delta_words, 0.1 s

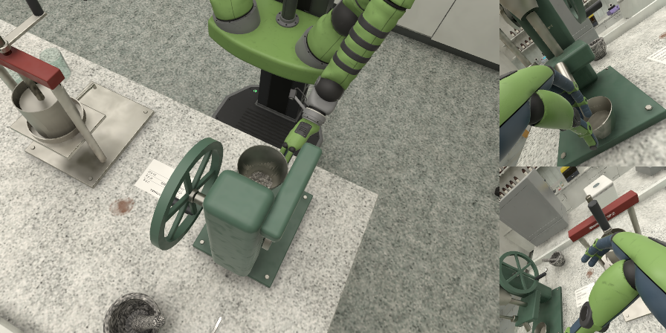R -299 527 757, 65 49 -58, -74 21 -64, 118, tips 15 -28 141, 23 110 144, 6 110 144. L 144 900 476, -19 93 -31, 48 37 80, 30, tips 15 -18 147, 23 -62 144, 6 -63 144. Camera 989, 4 89 46, 100 -5 0

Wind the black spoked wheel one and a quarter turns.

R right 1 L left 8 down 33 near 14 tipnear 2 tipleft 1 close 9t500495500i500506500m500505500
